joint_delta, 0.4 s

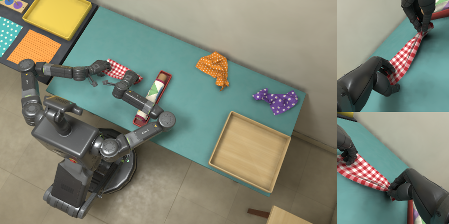R joints 86 38 -80 124 34 -87 78, 508 -82 63, 21 2 -98, 97 9 21, 0, tips 15 37 126, 20 51 126, 4 51 126, -13 47 122, -28 49 109. L joints 76 47 -77 125 33 -68 61, 499 96 20, 19 -7 -98, -92 35 -20, 37, tips 15 -21 124, 21 -73 125, 4 -73 125, -13 -74 122, -28 -76 110. Torso joints 186. Base. Camera -3 -558 1626, 26 11 -96, 42 -91 1

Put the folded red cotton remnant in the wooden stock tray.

R517496499500510503498500t502519493i499489496m501494497r500500500l500501500 L498493497495499522484501t500500500i500500500m500499500r500500500l500500500 T501
